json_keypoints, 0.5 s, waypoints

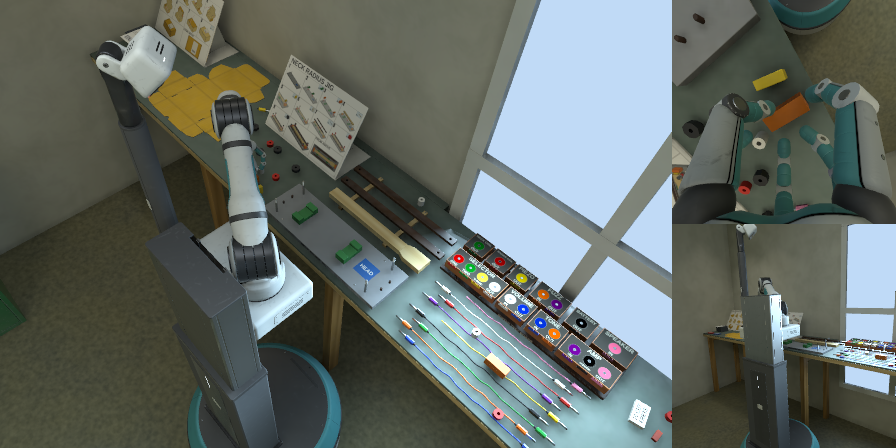R 377 494 66, 0 -20 -98, -5 98 -20, 43, tips 0 -31 147, 49 -16 147, 17 23 147, -17 24 147, -49 -16 146. Base. Camera -333 -663 1446, 44 44 -78, 73 -68 3
{"arm": {"points": [377.0, 518.3, 183.9, 378.7, 463.5, 72.6, 375.4, 525.1, 60.0], "thumb": [0.0, -30.5, 146.8], "index": [49.2, -15.8, 146.5], "middle": [17.2, 23.0, 146.9], "ring": [-17.1, 23.6, 146.6], "little": [-48.8, -15.9, 146.4]}, "base": [0.0, 0.0, 0.000]}

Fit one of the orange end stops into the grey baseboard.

{"arm": {"points": [377.4, 530.5, 135.8, 379.1, 464.8, 30.6, 375.7, 524.4, 11.9], "thumb": [0.0, -31.2, 146.8], "index": [49.0, -15.9, 146.5], "middle": [17.2, 22.8, 146.9], "ring": [-17.5, 24.0, 146.5], "little": [-48.7, -15.8, 146.3]}}
